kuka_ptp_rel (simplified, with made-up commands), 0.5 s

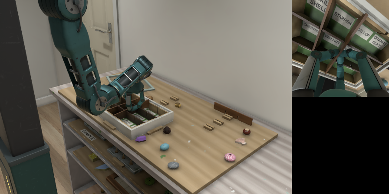R joints -10 5 104 43 -97 109, 400 142 66, 1 5 -100, 2 -100 -5, 2, tips 0 -13 150, 6 4 148, -6 4 148. Torso joints 784. Base. Camera -258 -804 694, 55 71 -45, 79 -62 -1

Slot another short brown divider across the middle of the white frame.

PTP_REL {A1 -0.15, A2 -0.25, A3 -1.67, A4 -0.18, A5 1.51, A6 -1.20}
GRIP(0.0)
